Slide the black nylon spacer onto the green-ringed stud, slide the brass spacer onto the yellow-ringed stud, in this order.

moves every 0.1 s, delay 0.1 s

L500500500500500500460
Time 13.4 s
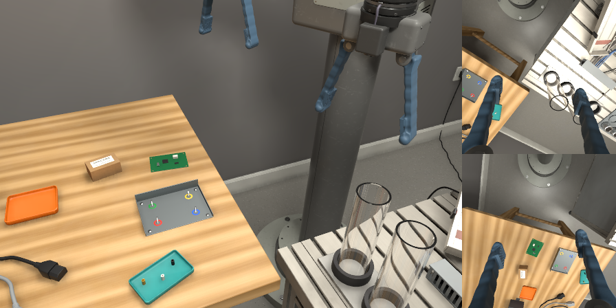C536 R499572457500600500574500433124e448522521 L552577376500600500575500433124e634526371

L493503498499501501460
L483507496498503503460
L468513493496505506460
L456518490495507509460
L448522487494509510460
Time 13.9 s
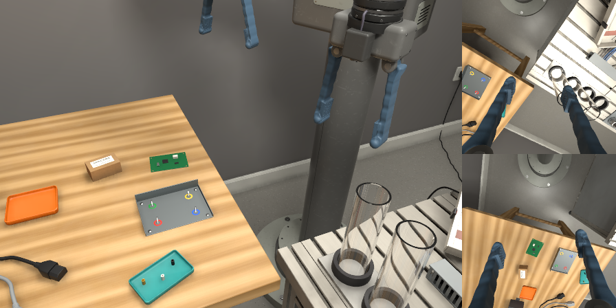C536 R499572457500600500574500433124e448522521 L543581374494600497571502430066e628530371

L444524486493509511460
L443524486493509511468
L443525487493509512500
L443526487493509512500
L443527487493509512500
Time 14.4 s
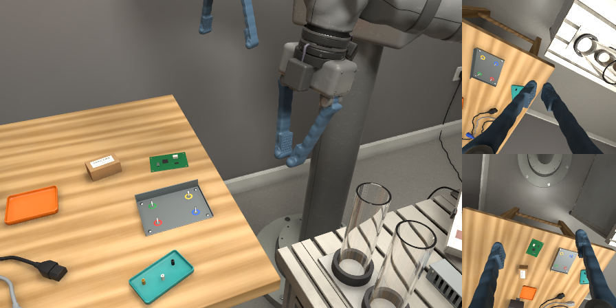C536 R499572457500600500574500433124e448522521 L518592368479597490560505420010e615543371

L444528487493509512500
L445529487493509512500
L446531487492509512500
L447532487492509512500
L448535488492509512500
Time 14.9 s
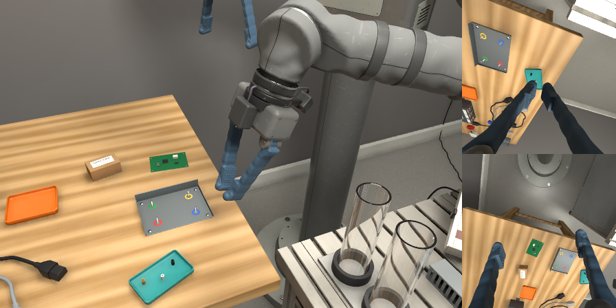C536 R499572457500600500574500433124e448522521 L495604362462591485548505413010e602556376

L451537488493509512500
L455540489493510512500
L460542490492509512500
L468541493492509512500
L477538495493508512500
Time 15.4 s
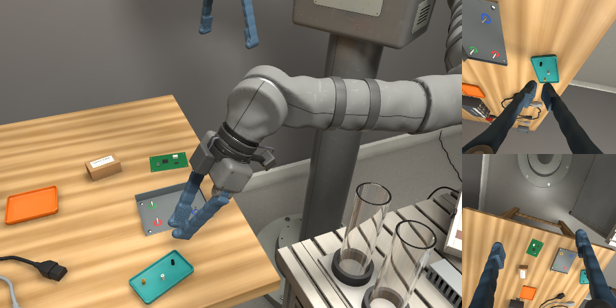C536 R499572457500600500574500433124e448522521 L476622358446582483535503406010e593569383

L487530496494507511500
L493523498495506509500
L497514499496504506500
hold
hold
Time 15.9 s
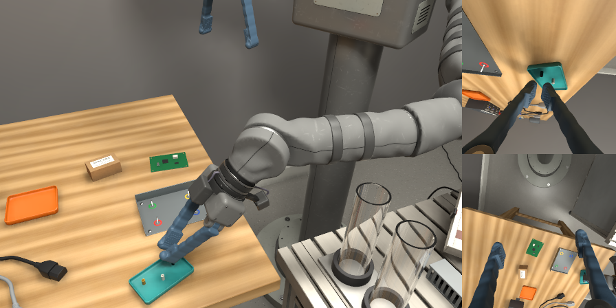C536 R499572457500600500574500433124e448522521 L472631357436575482527500404010e595577386

hold
L500505500
L500509500
L500511500
L500510500
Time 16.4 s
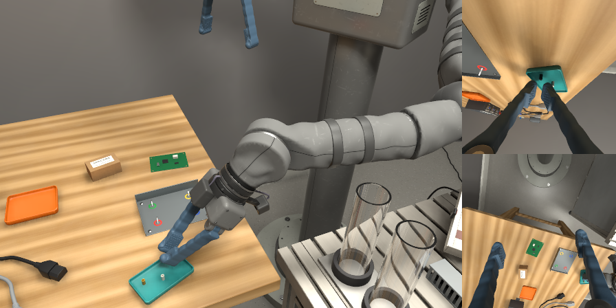C536 R499572457500600500574500433124e448522521 L472634357436574482527500404010e595578387

L500508500
L500507500
hold
hold
hold
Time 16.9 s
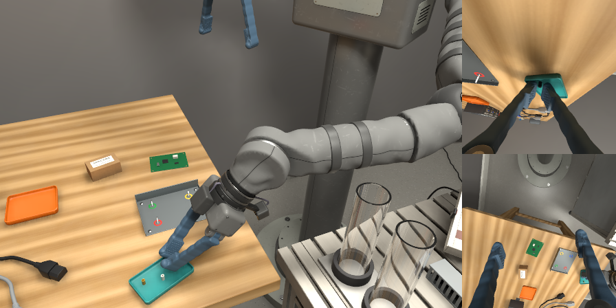C536 R499572457500600500574500433124e448522521 L472636357435574482527500404010e595579387

L500500500500500500490
hold
hold
hold
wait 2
L500499500
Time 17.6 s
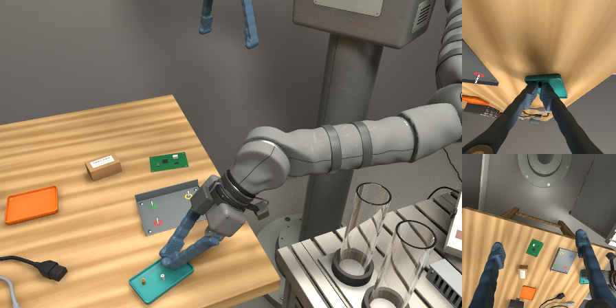C536 R499572457500600500574500433124e448522521 L472636357435574482527500404005e595579388

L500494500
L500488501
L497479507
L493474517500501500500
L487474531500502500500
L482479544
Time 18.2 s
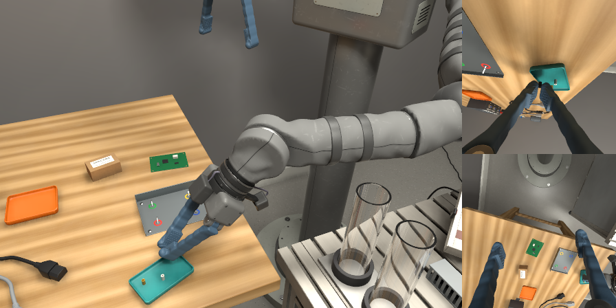C536 R499572457500600500574500433124e448522521 L471629360435574482526500403005e595576386

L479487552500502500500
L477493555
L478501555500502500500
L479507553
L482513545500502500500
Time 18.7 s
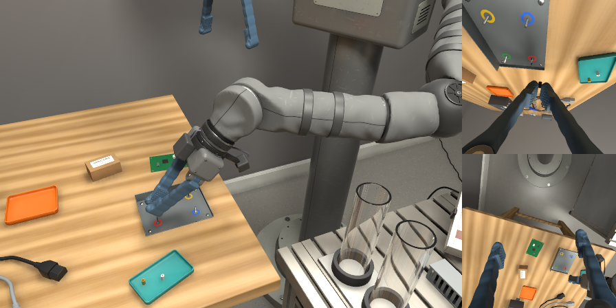C536 R499572457500600500574500433124e448522521 L461625383435574484524500403001e586579392

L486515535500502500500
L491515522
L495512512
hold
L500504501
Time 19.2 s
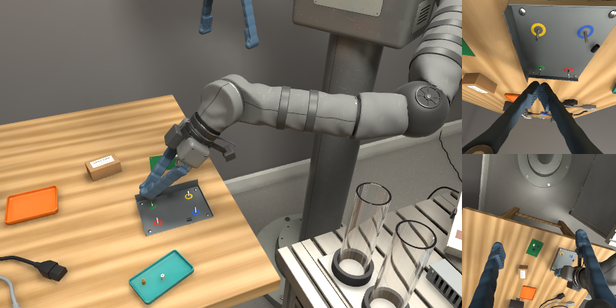C536 R499572457500600500574500433124e448522521 L456630395435574485522500402000e582582397

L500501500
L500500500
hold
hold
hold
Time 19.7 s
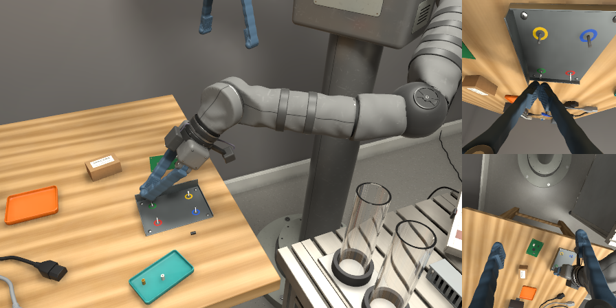C536 R499572457500600500574500433124e448522521 L456631395435574485522500402000e582582397

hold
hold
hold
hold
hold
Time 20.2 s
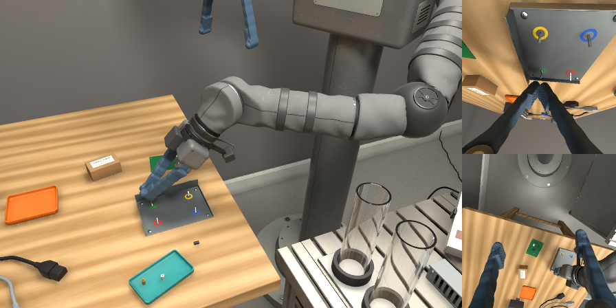C536 R499572457500600500574500433124e448522521 L456631395435574485522500402000e582582397

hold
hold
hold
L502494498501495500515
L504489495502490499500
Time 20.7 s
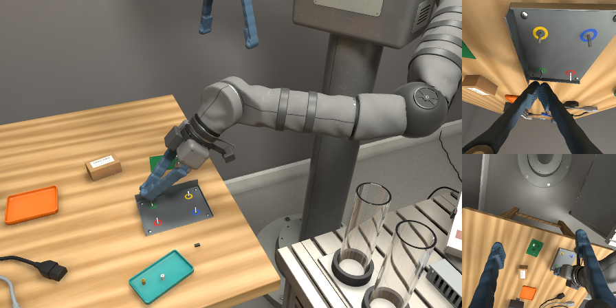C536 R499572457500600500574500433124e448522521 L456631395435574485522500402000e582582397

L507486491503484498500
L510488488504480498500
L512491486504478497500
L513494485504477497500
L514495484504477497500
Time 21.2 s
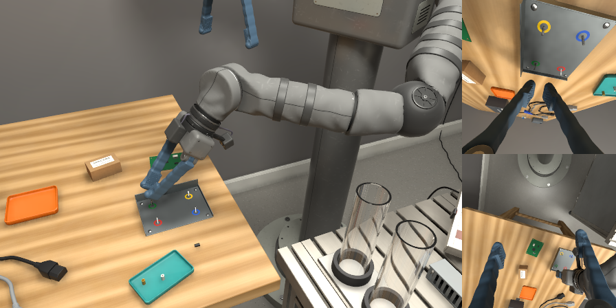C536 R499572457500600500574500433124e448522521 L460626390442577473546504411015e580582398

L514497484504477497500
L515498485504477498500
L515499485504477497500
L515500485504477497500
L514500485504477497500e489497507
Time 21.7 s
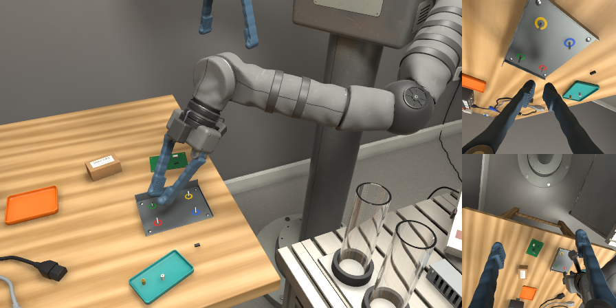C536 R499572457500600500574500433124e448522521 L467625383457581461574507433015e577583401

L515501485503477497500
L515501484503477497500
L515502485504477497500
L515502485504477498500
L515503486504478498500
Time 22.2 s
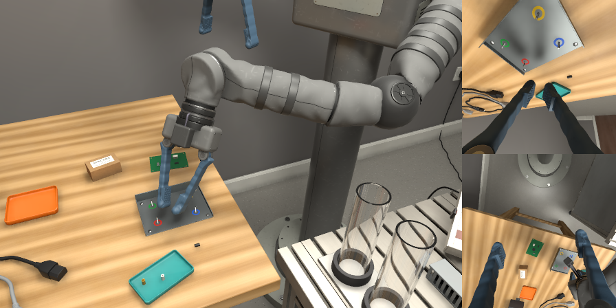C536 R499572457500600500574500433124e448522521 L473625377475585454592507462015e572582405

L515504486504478497500
L515505486504477497500
L515506486504477497500
L515507487504477497500
L514509488504478497500
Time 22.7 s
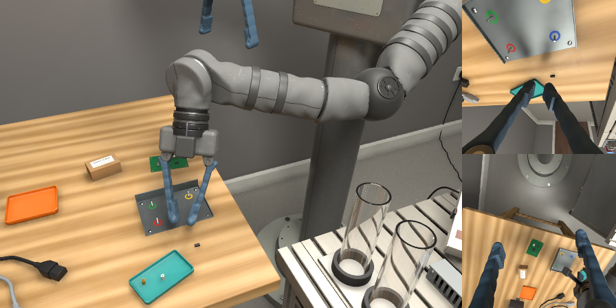C536 R499572457500600500574500433124e448522521 L480627371494589454600505496015e565579409

L513510489503478497500
L512511490503479498500
L510513492503483498500
L506513495502487499500
L503509497
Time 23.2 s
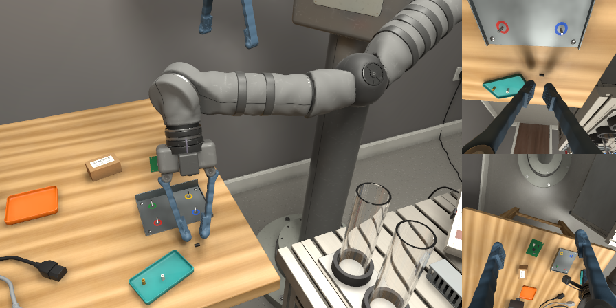C536 R499572457500600500574500433124e448522521 L485632366511591460596500527015e559573413

hold
L501501499500499500500
L500500500
hold
hold
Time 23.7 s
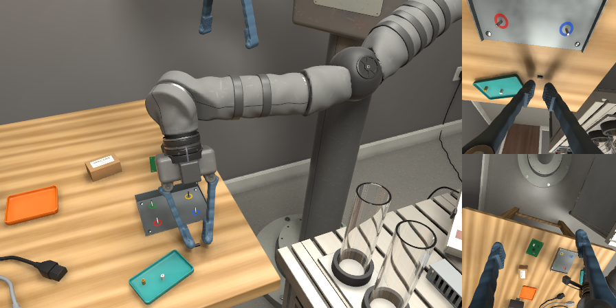C536 R499572457500600500574500433124e448522521 L486634366513591461595500531015e558573414

L500503500
L499506500
L500509500
L500510500500499500500
L500509500
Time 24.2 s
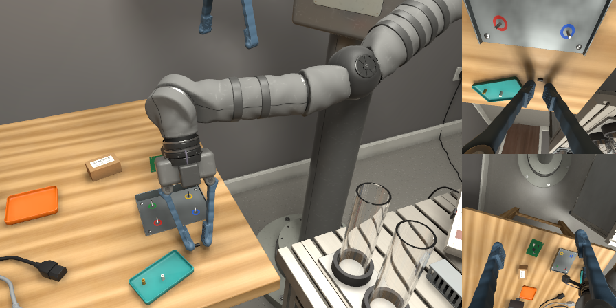C536 R499572457500600500574500433124e448522521 L486636366513591461595500532015e557573415

L499508500
L499505500
L500503500
L500503500500500500493
L500503500500500500493
L500503500500500500493
hold
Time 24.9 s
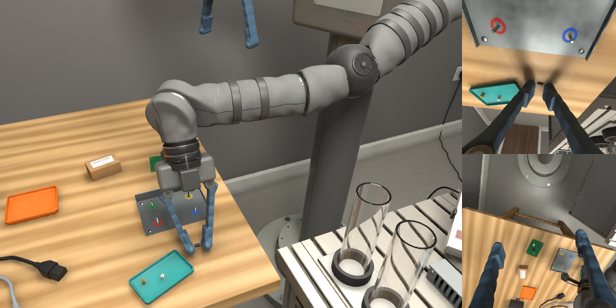C536 R499572457500600500574500433124e448522521 L485638366513591461595500532015e556572415

hold
L501503500500500500495
L501503500500500500495
L501503500500500500495
hold
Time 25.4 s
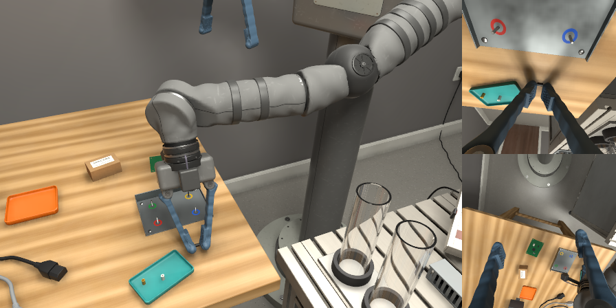C536 R499572457500600500574500433124e448522521 L485638366513591461595500532009e556572415

hold
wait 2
L501497500
L501491500500501500500
L500487500500505500500e509503490
L499488500501510501500
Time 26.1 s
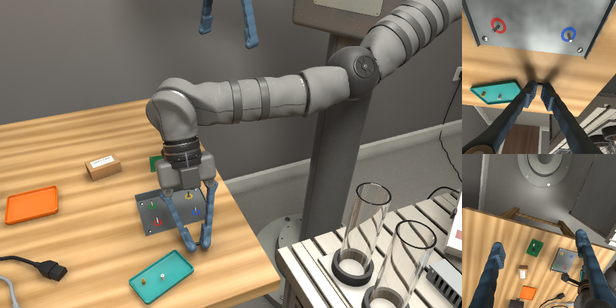C536 R499572457500600500574500433124e448522521 L485636366512591461595500530009e558573414

L497490501501515501500
L497491502501519501500
L496492504500522500500
L495492505500523501500
L494494506501523501500
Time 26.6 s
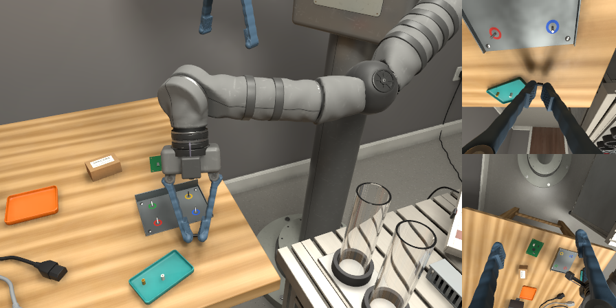C536 R499572457500600500574500433124e448522521 L484632367500591460600501502009e566579408

L493494506501522501500
L492496507501522501500
L492497508501522501500
L492498508501522501500
L492499508501523501500
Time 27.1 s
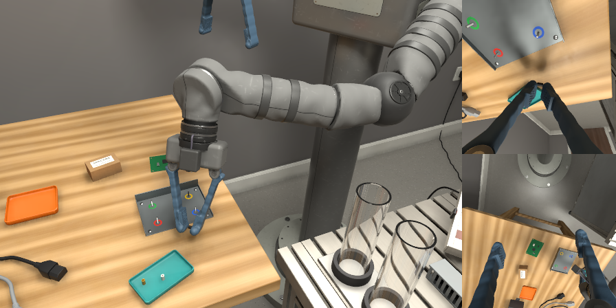C536 R499572457500600500574500433124e448522521 L481630370485592463595503469009e572582404

L492500508500523501500e513501489
L492501508500523501500
L493502508501522501500
L492503509501522501500
L493504509501523502500
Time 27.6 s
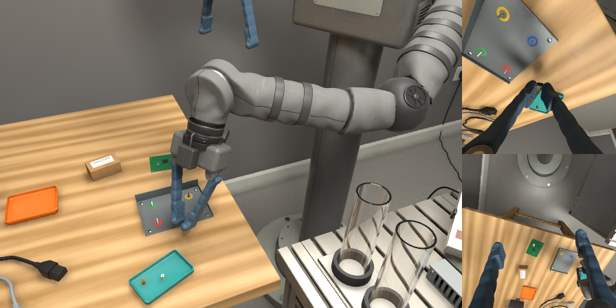C536 R499572457500600500574500433124e448522521 L477630374473592471579504439009e577582400

L493504509501523502500
L494505508501523502500
L494506507501522501500
L495508506501522501500
L496508505501521501500
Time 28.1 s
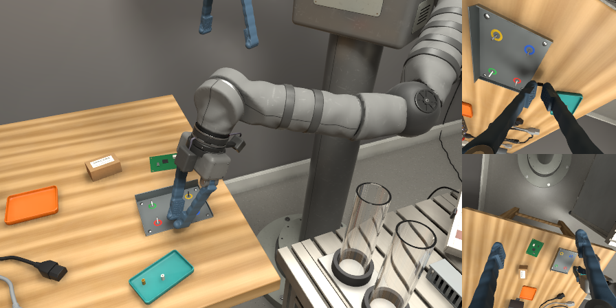C536 R499572457500600500574500433124e448522521 L474633377463591483554506416009e581583398

L497509504501517501500
L498509503500513501500
L499510502500508501500
L500509501
L500507500
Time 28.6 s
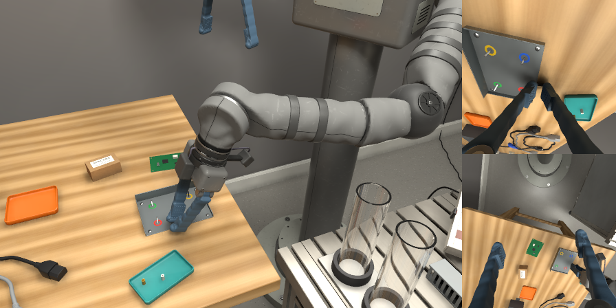C536 R499572457500600500574500433124e448522521 L474637379460591491537507407009e582584398

L500504500
hold
L500501500
hold
hold
L500500500500500500510
L500500500500500500505
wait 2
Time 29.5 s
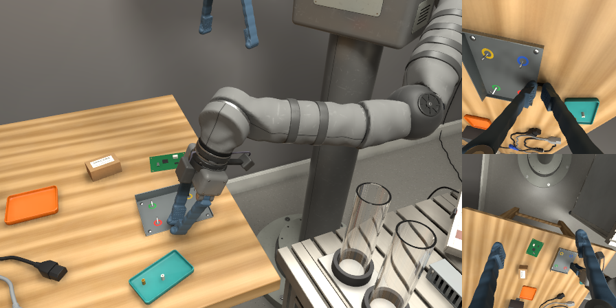C536 R499572457500600500574500433124e448522521 L473638379459591491537507407009e582585398

hold
hold
L500500500
L500499500
L500495500
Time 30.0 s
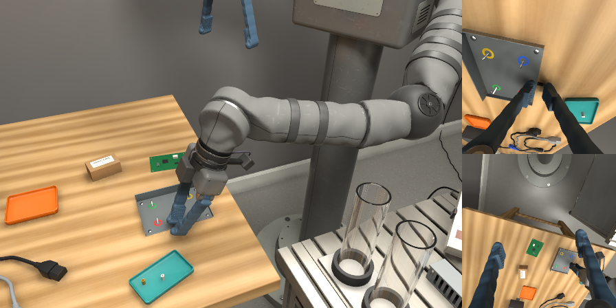C536 R499572457500600500574500433124e448522521 L473638379459591491537507407014e582584398

L500490500
L500489500
L500492500
hold
hold
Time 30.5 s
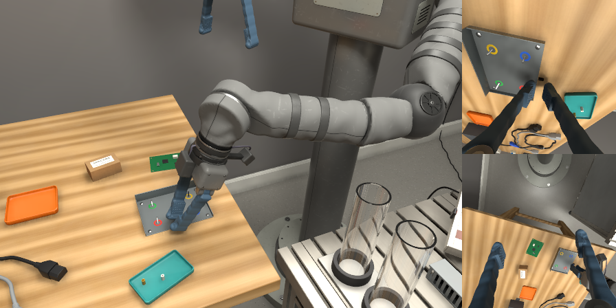C536 R499572457500600500574500433124e448522521 L474634379459591491537507407014e582583398

hold
L499497501504500501512
L498496503508500503500
L498499503510500504500
L499505503510500504500
L499508503
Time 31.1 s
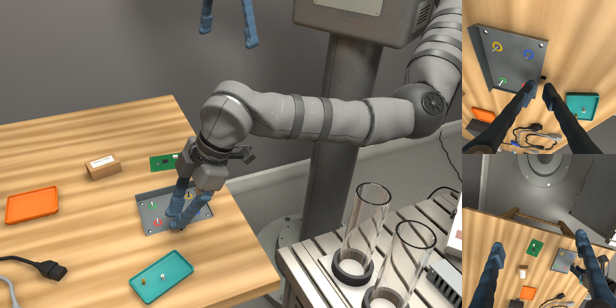C536 R499572457500600500574500433124e448522521 L473634379457590499536516408021e583584397

L499509501
L499507501
hold
L500502500
hold
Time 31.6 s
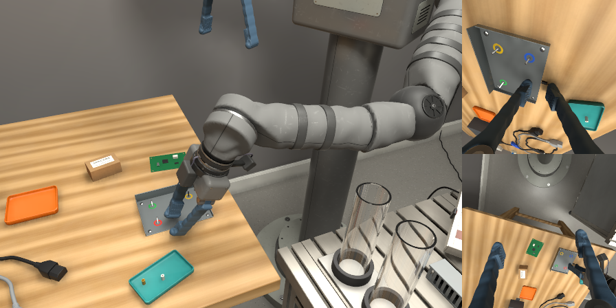C536 R499572457500600500574500433124e448522521 L473637380455589502536521409026e583585398

L501501500
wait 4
L500501501
L499501502
L499501504
L498501504
L498500504
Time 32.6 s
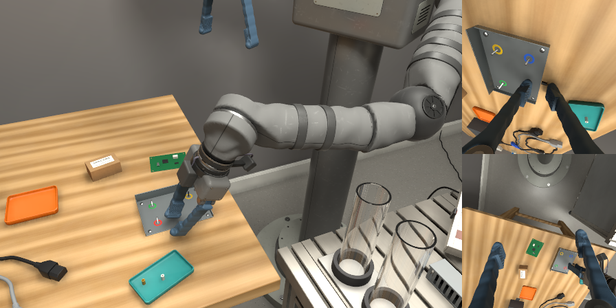C536 R499572457500600500574500433124e448522521 L473637380455589502536520409026e583585398

L498499503501500500500
L499498503
L498498503
L498498504
L498498504
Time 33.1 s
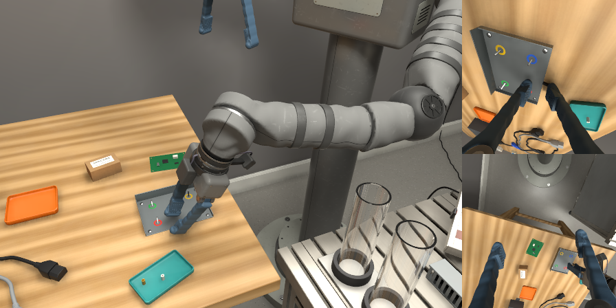C536 R499572457500600500574500433124e448522521 L473636381455589502536520409026e583585398

L498498504
L498498504
L498499504
L498499504
L498499504
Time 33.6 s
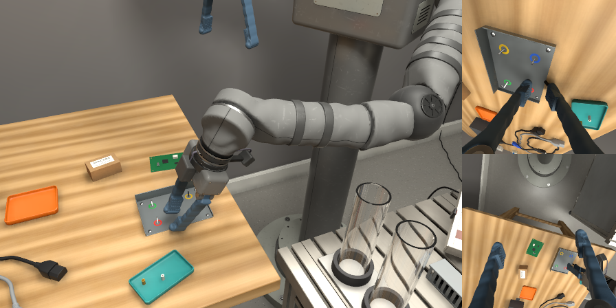C536 R499572457500600500574500433124e448522521 L472635382455589502536520409026e582585398

L498500504
L498500504
L498500504
L498500503
L499498501
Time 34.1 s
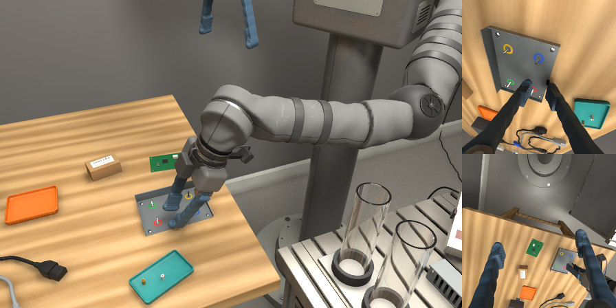C536 R499572457500600500574500433124e448522521 L472634383455589502536521409026e582585398

L500495499
L501491497
L503486493
L503483491
L503486492
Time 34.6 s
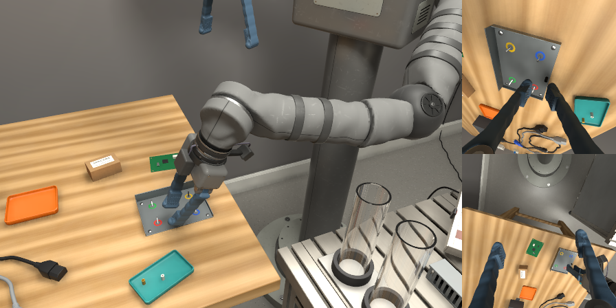C536 R499572457500600500574500433124e448522521 L472631382455589503536521409026e583583397

hold
hold
hold
hold
L500497500499495499486
L500495499498490498500
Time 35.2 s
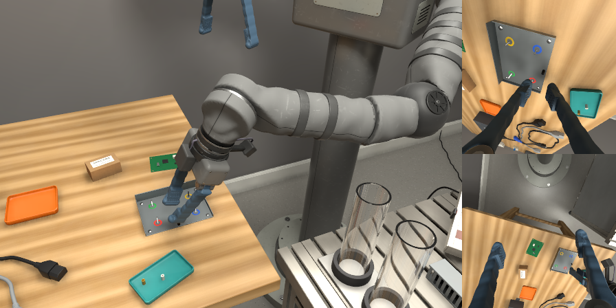C536 R499572457500600500574500433124e448522521 L473629381455589503536521409026e583582396

L500492499497484497500
L500493499497481496500
L500496500497478495500
L500501500497477495500
L500505500496477495500
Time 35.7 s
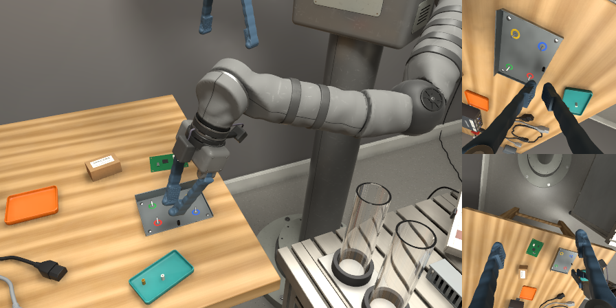C536 R499572457500600500574500433124e448522521 L473626380461591488560515421012e579581398

L500507499496478495500
L501508499496478495500
L502508499496477495500e480494513
L502508500496478495500
L502507499497479495500
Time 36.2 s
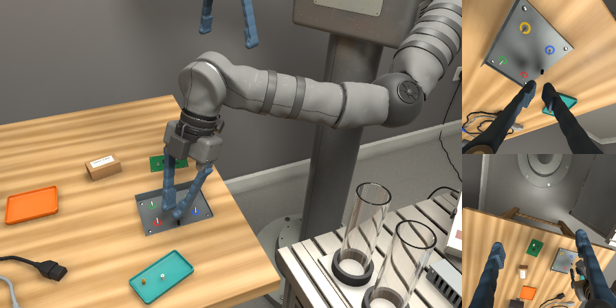C536 R499572457500600500574500433124e448522521 L473629380475593472584506445012e571579403

L501507499497483496500
L501507499498487497500
L501505500498492498500
hold
hold
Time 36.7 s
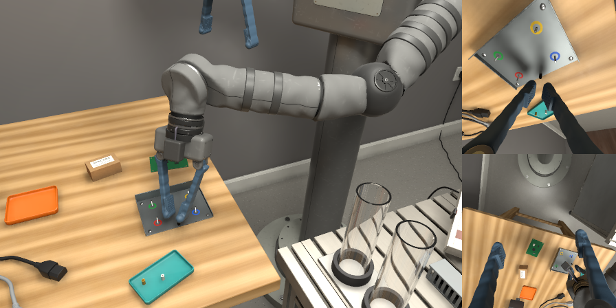C536 R499572457500600500574500433124e448522521 L474632380487593465593500464012e565578408

hold
L500506500
L499511501
L500514501
L499512501
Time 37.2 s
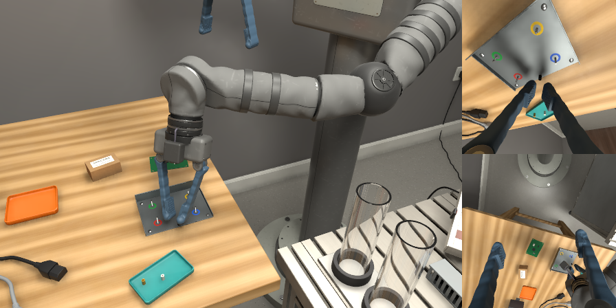C536 R499572457500600500574500433124e448522521 L474634380487593464594500465012e565578409

L500509499
L500507499
L500504500
hold
hold
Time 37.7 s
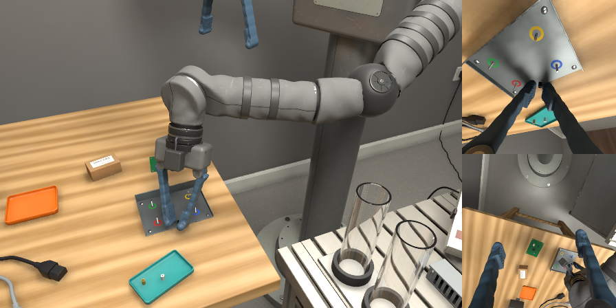C536 R499572457500600500574500433124e448522521 L473638380487593464594500465012e565579409

hold
L500500500501500500488
hold
hold
hold
hold
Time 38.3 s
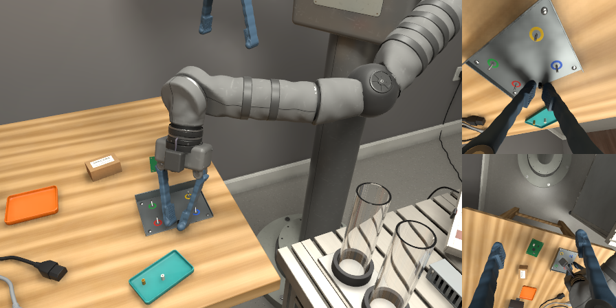C536 R499572457500600500574500433124e448522521 L473638380487593465594500465005e565579409

hold
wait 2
L500497500
L500491500
L498483501
L495474504
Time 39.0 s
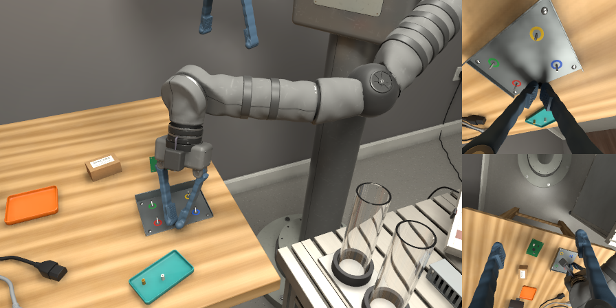C536 R499572457500600500574500433124e448522521 L473636380487593465594500465005e565579409

L489472510
L482475516
L476483521
L472492524499500500500
L473502524
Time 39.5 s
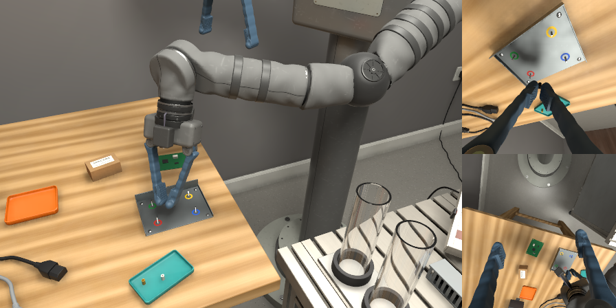C536 R499572457500600500574500433124e448522521 L467626386487593466594500465005e557572415

L476512522
L482517516
L488517510
L494513504
hold
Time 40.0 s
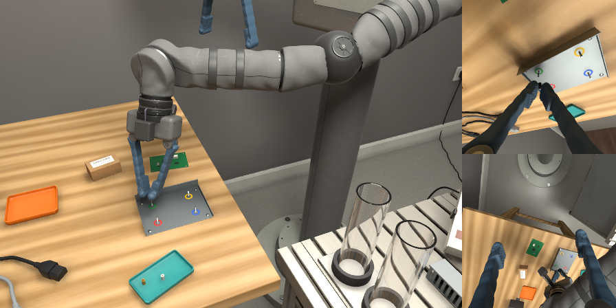C536 R499572457500600500574500433124e448522521 L458631393487593465594500465005e550568424

hold
hold
hold
L500502500501500499500
L500503501502500498500
L500503501
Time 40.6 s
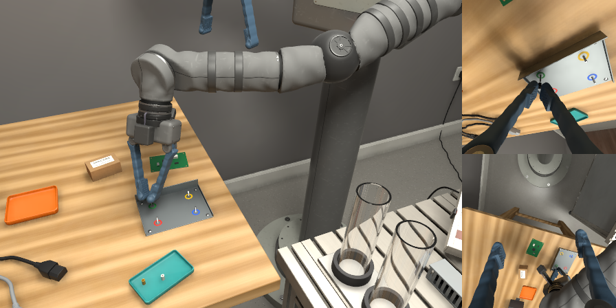C536 R499572457500600500574500433124e448522521 L458633393487593465594500465005e549568425

L500503500
L500503499501500500500
L500503500
L500502500
hold
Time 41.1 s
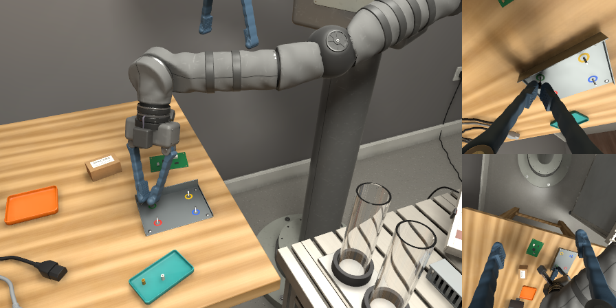C536 R499572457500600500574500433124e448522521 L458634393488594467594499465005e548567426

hold
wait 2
L500502500499500501500
L500505500498500502500
L500507500
L500507500
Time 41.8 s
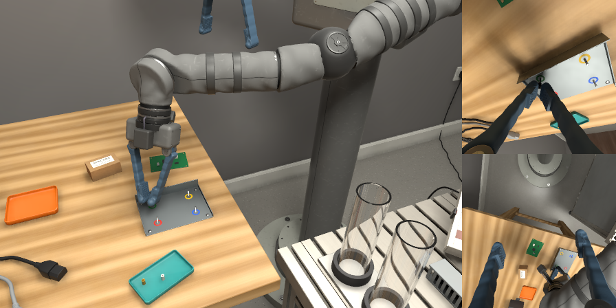C536 R499572457500600500574500433124e448522521 L458635393487593465594500465005e549569425

L500507500
L500506500
L500505500
hold
hold
